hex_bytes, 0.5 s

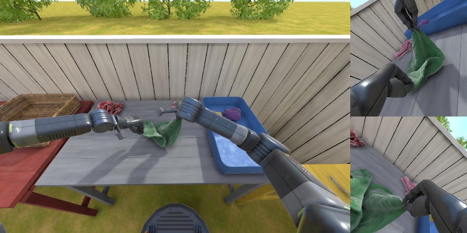R 20 435 426, -1 98 17, -9 -18 98, 0, tips 15 40 124, 22 52 126, 4 51 126, -13 47 121, -28 49 109. L -188 512 388, 8 99 9, -67 12 -74, 0, tips 17 -44 124, 22 -52 126, 6 -43 124, -13 -48 121, -28 -50 110. Base. Head 0 43. Camera 1388, 0 71 70, 100 0 0

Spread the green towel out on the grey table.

800800800800800800FFF8008008008008008008008008008008008008008008008028E488481D80F7A1FFF800800800800800800800800800800800800800800800800800800800800
